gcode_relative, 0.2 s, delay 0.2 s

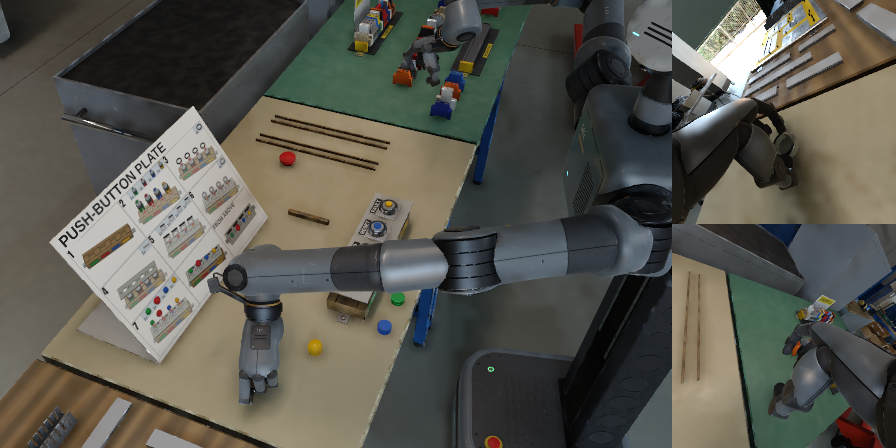R 440 -431 153, 1 -1 -100, 57 -82 1, 29, tips 17 15 108, 27 77 109, 6 44 75, -13 40 66. L 680 393 11, 0 2 -100, 14 -99 -2, 20, tips 17 -21 108, 26 -71 109, 6 -44 66, -13 -41 58. Base. Camera 455 949 991, 10 -70 -71, -99 -14 0

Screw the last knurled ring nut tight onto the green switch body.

T1 G91 G1 X0.0 Y0.0 Z0.0 A0.0 B0.0 C0.0 S28.3
T2 G91 G1 X-11.4 Y-9.2 Z9.4 A0.0 B-0.1 C11.3 S5.4
T2 M100 (middle) 0.0 -1.0 -1.4
